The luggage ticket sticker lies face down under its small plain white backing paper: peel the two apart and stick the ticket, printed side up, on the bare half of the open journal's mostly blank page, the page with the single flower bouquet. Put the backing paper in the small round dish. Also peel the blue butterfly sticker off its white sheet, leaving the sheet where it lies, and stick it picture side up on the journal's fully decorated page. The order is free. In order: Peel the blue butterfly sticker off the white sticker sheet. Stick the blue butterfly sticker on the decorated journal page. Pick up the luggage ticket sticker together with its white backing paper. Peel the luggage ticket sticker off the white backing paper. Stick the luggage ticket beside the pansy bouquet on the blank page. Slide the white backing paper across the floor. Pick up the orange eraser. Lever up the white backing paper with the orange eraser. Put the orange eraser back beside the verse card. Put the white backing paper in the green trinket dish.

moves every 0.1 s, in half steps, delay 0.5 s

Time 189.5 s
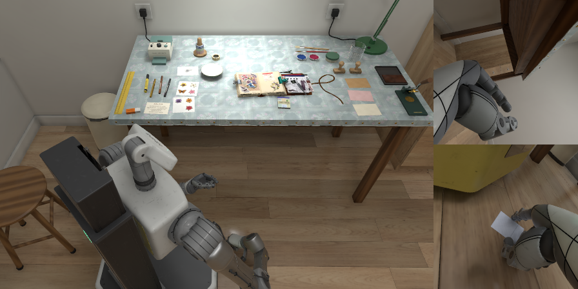C548 R518917429501600499420502560004t524572617i527639621m507547580r489543571e533815350 L493791452575458449440490420002t516463634i517436636m507453580r489456571e354816457

Rt500500498
Rt500501500
Rt500501500
R501504499
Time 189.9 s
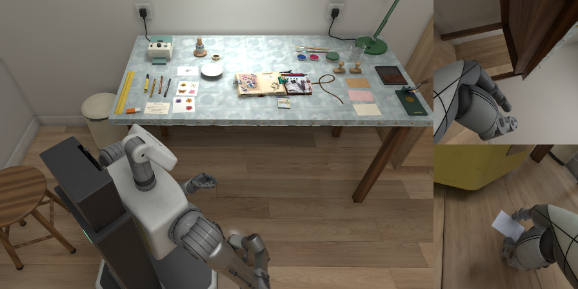C548 R519917428501600499420502560005t524572617i527640620m507547580r489543571e533815350 L493791452575458449440490420002t516463634i517436636m507453580r489456571e354816457

R499504499t500500501
R496504501
R494504503
R494504503
R493504502
R492504503
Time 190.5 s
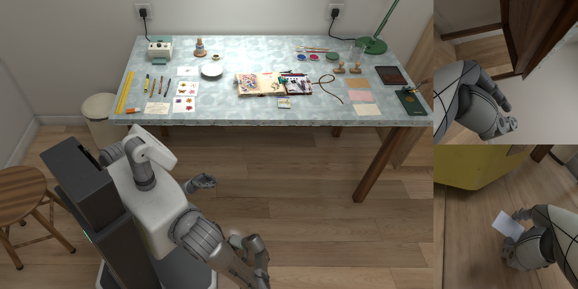C548 R519917428501600499420502560005t524572616i527640620m507547580r489543571e533815350 L493791452575458449440490420002t516463634i517436636m507453580r489456571e354816457

R490504504
R492506506
R490506504
R490506504
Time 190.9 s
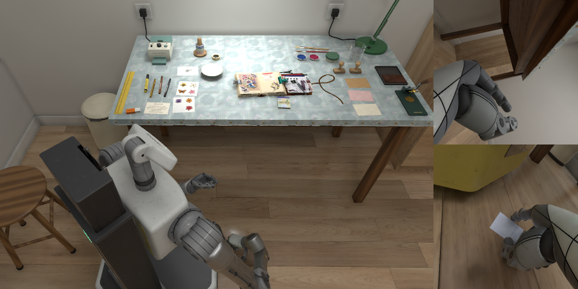C548 R519917429501600499420501560004t524572617i527637622m507547580r489543571e533815350 L493791452575458449440490420002t516463634i517436636m507453580r489456571e354816457

R490506504
hold
hold
hold
